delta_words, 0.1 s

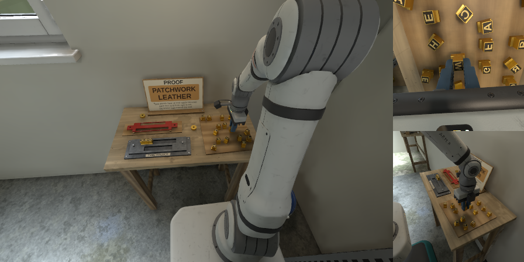R 170 555 494, 0 100 0, -13 0 99, 15. Camera 1419, 0 76 65, 100 0 0

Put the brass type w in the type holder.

R left 30 up 19 near 4 tipaway 0 close 15
